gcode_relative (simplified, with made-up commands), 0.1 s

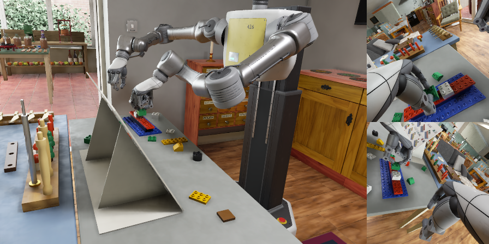R 549 -379 114, 0 0 -100, 77 64 0, 15, tips 16 28 122, 17 73 124, 7 47 80, -11 44 71. L 537 -146 76, -1 -15 -99, -100 6 0, 6, tips 17 -35 122, 19 -65 124, 7 -48 69, -11 -47 60. Base. Camera 985 863 414, -52 -79 -33, -85 53 5

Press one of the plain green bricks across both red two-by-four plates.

T1 G91 G1 X0.0 Y0.0 Z0.0 A0.0 B0.0 C0.0 S15.1
T2 G91 G1 X0.0 Y0.0 Z0.0 A0.0 B0.0 C0.0 S0.0
